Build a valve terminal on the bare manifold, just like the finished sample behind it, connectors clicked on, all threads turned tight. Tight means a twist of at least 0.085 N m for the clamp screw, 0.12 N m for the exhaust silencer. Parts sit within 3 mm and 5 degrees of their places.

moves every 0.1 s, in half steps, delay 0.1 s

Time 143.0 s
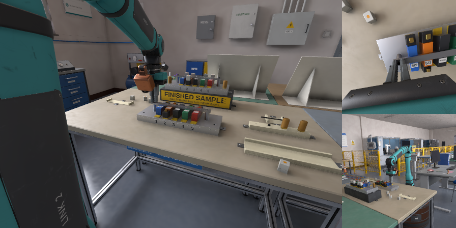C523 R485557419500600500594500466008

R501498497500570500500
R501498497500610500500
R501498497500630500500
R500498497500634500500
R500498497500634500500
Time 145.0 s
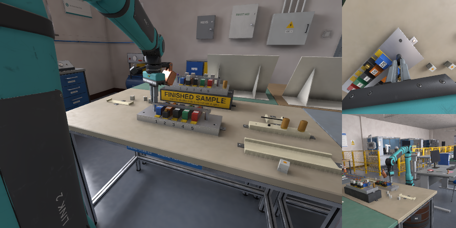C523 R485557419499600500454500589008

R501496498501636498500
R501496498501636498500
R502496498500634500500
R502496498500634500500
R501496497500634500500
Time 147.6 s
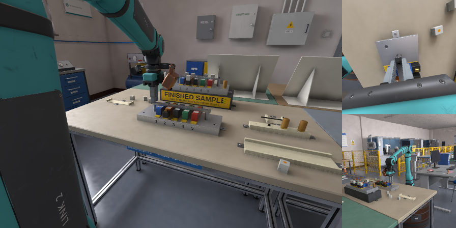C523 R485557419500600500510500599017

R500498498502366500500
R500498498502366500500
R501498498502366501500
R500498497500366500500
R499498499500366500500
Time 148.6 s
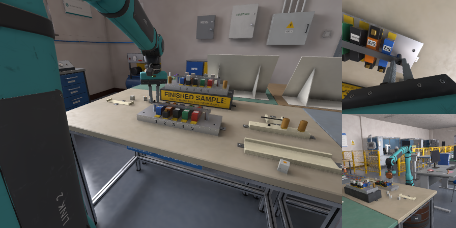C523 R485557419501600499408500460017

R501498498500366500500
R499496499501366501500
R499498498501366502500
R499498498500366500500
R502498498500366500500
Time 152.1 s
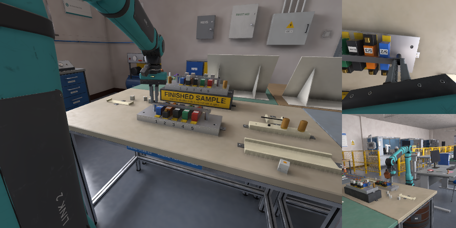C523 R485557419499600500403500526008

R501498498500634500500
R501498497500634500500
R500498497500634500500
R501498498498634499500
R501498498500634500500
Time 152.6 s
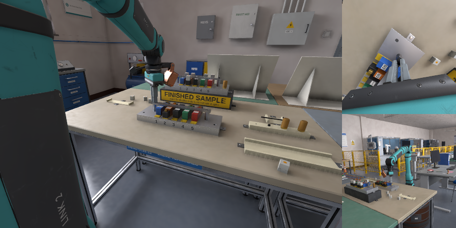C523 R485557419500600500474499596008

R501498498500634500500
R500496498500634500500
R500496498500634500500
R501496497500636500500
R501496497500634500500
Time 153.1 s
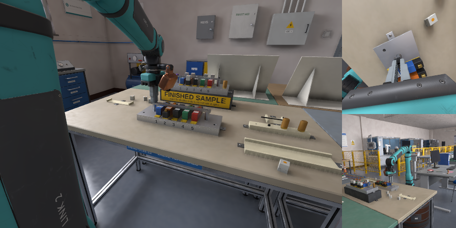C523 R485557419500600501570499571008

R501496499499634501500
R501496498499610502500
R501496498500566500500
hold
hold
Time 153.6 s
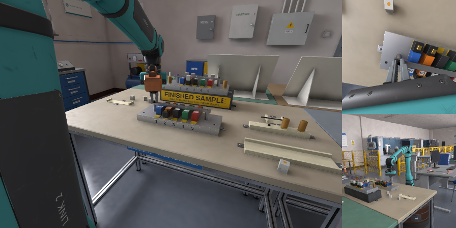C523 R485557419500600500600500509008

R500496498500500500500
hold
R500496498500500500510
R500496498500500500509
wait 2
R500498498500474500500
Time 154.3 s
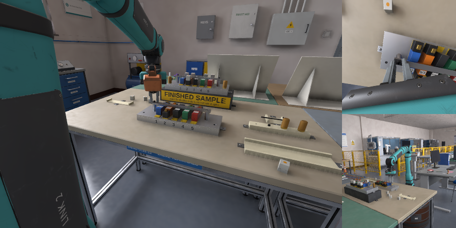C523 R485557419500600500600500508017

R500498498500430500500
R500498498500390500500
R500498498500370500500
R501498498500366500500
R501498498500366500500
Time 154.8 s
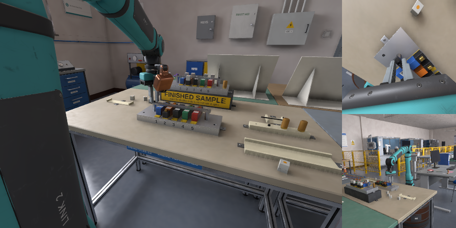C523 R485557419500600500566500575017

R500498497501366501500
R499498498501366502500
R499496498502366499500
R500496498502366500500
R500498498502366500500
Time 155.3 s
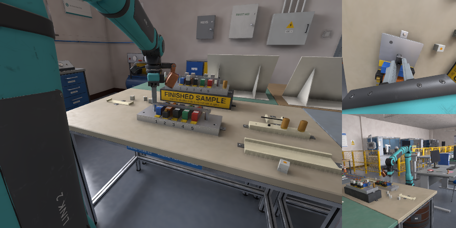C523 R485557419500600500469500595017

R501498498500366500500
R501498498500366500500
R500498497500366500500
R500498497501366502500
R499498498500366500500
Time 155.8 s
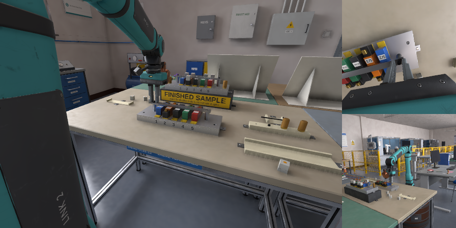C523 R485557419500600499402500521017

R500496498500366500500
R500496498500366500500
R500498498500366502500
R501498498501366503500
R501498498502366501500
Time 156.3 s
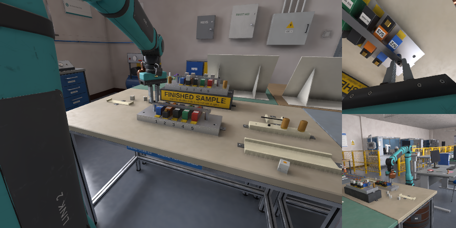C523 R485557419500600499432500426017

R500498497500366500500
R501498497500364500500
R499498498500364500500
R500498500500366500500
R500496498500366500500
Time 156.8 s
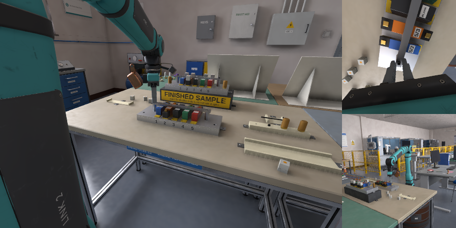C523 R485557419500600500530500405017

R501498498500366500500
R501498498500366500500
R500498497500392500500
R499498498500436500500
R499498498500476500500
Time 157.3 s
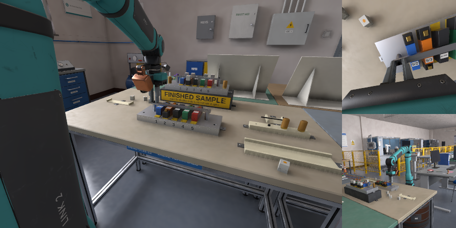C523 R485557419500600500593500463017

hold
hold
R501498497500500500482
hold
hold
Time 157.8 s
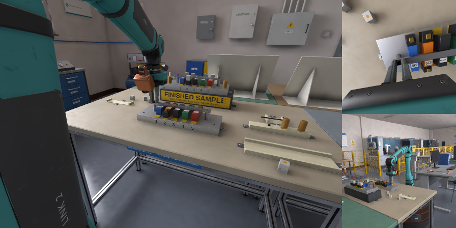C523 R485557419500600500594500465008

hold
R501498497500508500500
R501498497500546500500
R501498497500592500500
R501498497500624500500
R501498497500634500500
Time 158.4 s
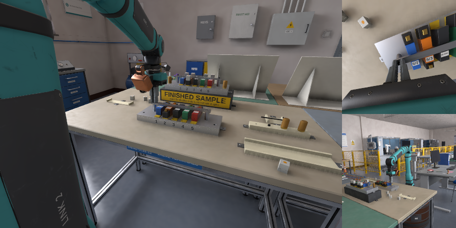C523 R485557419500600500577500436008

R500498497500634500500
R501498498500634500500
R501498498500634500500
R500498498500634500500
R500498498500634500500
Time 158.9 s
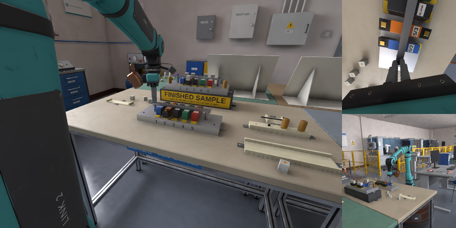C523 R485557419500600500483500401008

R501498498500634500500
R501498497500634500500
R500498497500634500500
R501498498500634500500
R501498498500634500500
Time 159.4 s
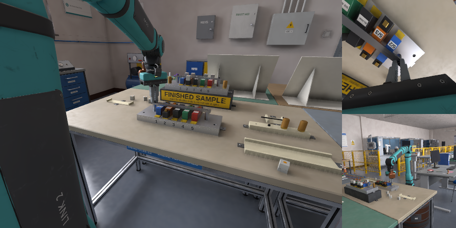C523 R485557419500600500406499465008

R501498498500634500500
R500498498500634500500
R500498498500634498500
R501498497499634498500
R501498497499634498500
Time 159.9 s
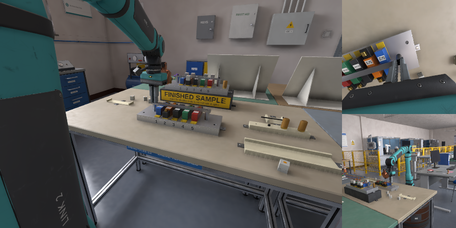C523 R485558419499600500422499563008

R501498499500634500500
R501498498500634500500
R501498498500634500500
R500498498500634500500
R500498498500634500500
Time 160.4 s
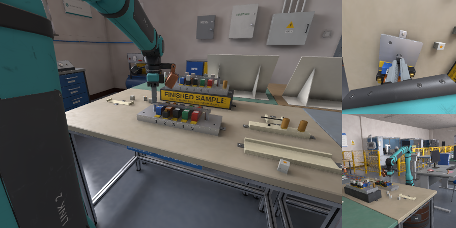C523 R485558419500600501515499599008

R501498498500634500500
R501496497500636500500
R500496497500636500500
R501496498499628502500
R501496498499588502500
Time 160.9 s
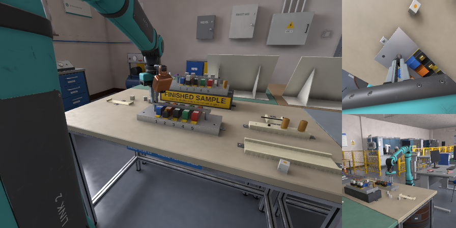C523 R485558419500600501593499536008

hold
R500496498500510500500
hold
hold
R500496498500500500510
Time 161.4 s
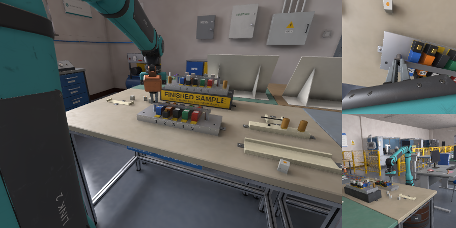C523 R485558419500600500600500509008

hold
hold
hold
R500498498500492500500
R500498498500456500500
R500498498500412500500
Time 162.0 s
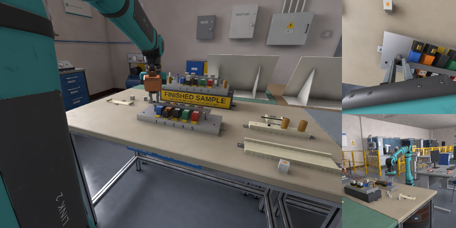C523 R485557419500600500599500511018

R500498498502382500500
R501498498502372501500
R501498498500372500500
R500498497500372500500
R499498498500372500500
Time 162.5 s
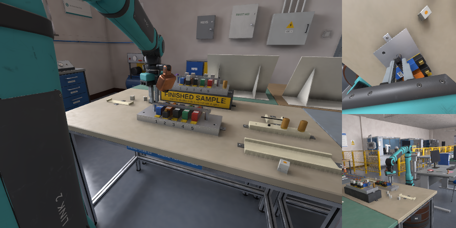C523 R485558419500600500553500585018

R499496498502370499500
R499496498502370499500
R500498498502372500500
R500498498500372500500
R501498498500372500500
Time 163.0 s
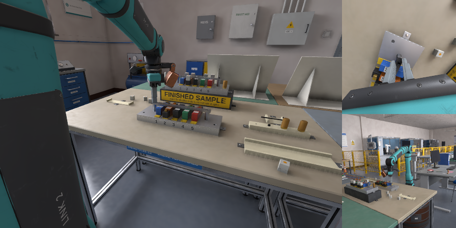C523 R485557419500600500457500590018

R501498498500370500500
R500498497501372501500
R500498497501372502500
R501496497500372500500
R501498498500372500500
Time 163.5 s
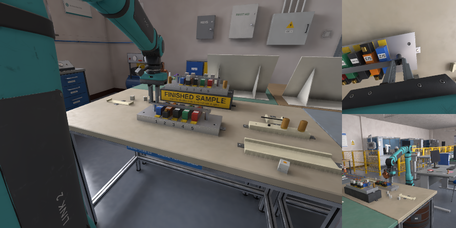C523 R485558419500600500401500513018

R500498498500372500500
R500498498500372502500
R501496498500370500500
R501498498500370500500
R500498497500372500500
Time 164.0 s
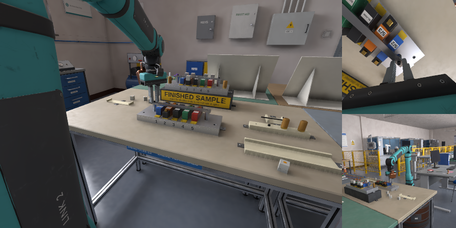C523 R485557419500600499436500424018

R499498498500372500500
R499498498500372500500
R500498498500370500500
R500498498500378500500
R500498498500416502500
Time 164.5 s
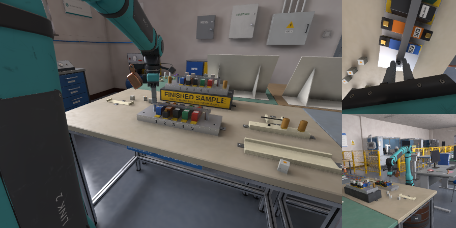C523 R485558419501600500530500404018

hold
R501498498500490500500
hold
R501498498500500500482
hold
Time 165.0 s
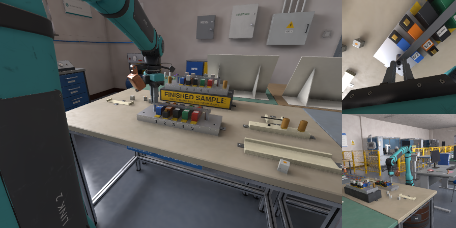C523 R485558419500600500555500416018

hold
hold
R499498497500508500500
R499498497500544500500
R499498497500586500500
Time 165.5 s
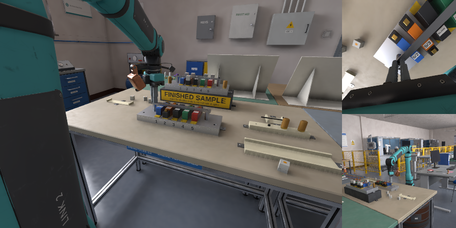C523 R485558419500600500548500412008

R501498498500618500500
R501498498500628500500
R500498498500628500500
R500498498500628500500
R500498498500628500500
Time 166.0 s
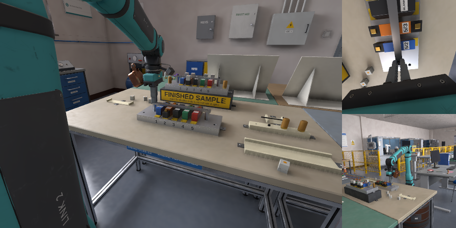C523 R485558419500600500457500410008

R501498497500630500500
R500498497500630500500
R501498498500628500500
R501498498500628500500
R501498498500628500500
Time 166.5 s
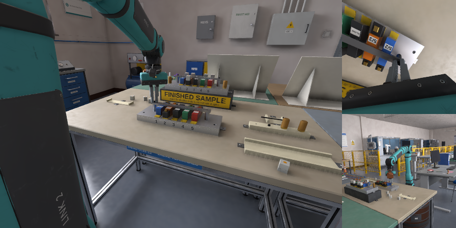C523 R485558419499600500401499488008

R500498498500630500500
R500498498500628500500
R501498498499630498500
R501498497499630498500
R502498499499630498500
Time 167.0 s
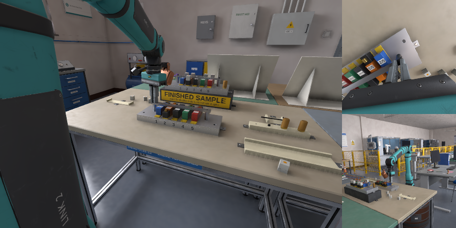C523 R485558419500600500436500577009

R501498498500630500500
R501498498500628500500
R499498498500630500500
R498498498500630500500
R500498498500630500500
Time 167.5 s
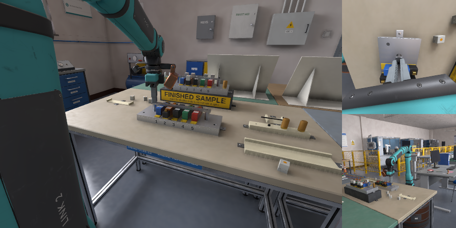C523 R485558419500600501530499595009

R499498498500630500500
R501498497498630501500
R500498497498630501500
R501498498500622500500
R501498498500586500500
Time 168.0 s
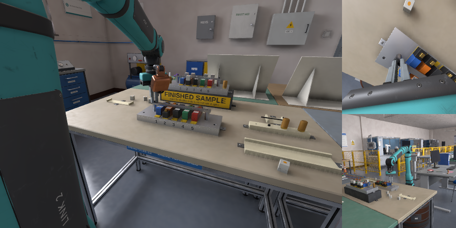C523 R485558419500600500596500527009

hold
hold
hold
R500498498502500500510
R500498498502500500509
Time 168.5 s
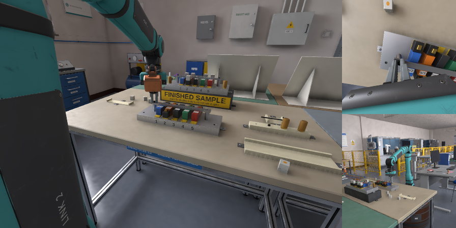C523 R485558419500600500600500509012

hold
hold
R500494498
R500474498500498500500
R504452498500494500500
R521440494500486500500
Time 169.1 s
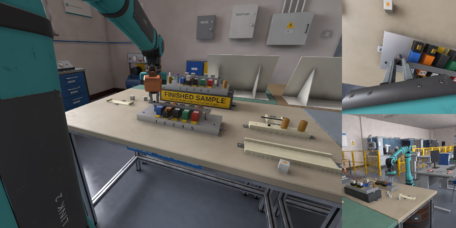C523 R485556419500600500600500510018

R544446486500474500500
R579464478500456500500
R609480470500438500500
R628492465500424500500
R634496465501418498507
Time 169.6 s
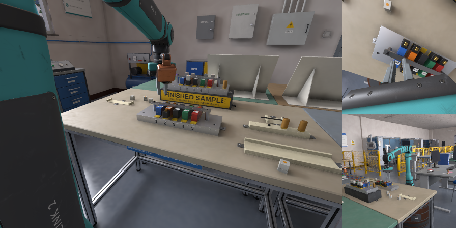C523 R500547415499600500592500539018

R634498464501414498500
R634498463499414497500
R635500462500412497500
R635498464500412497500
R634498464501412497500
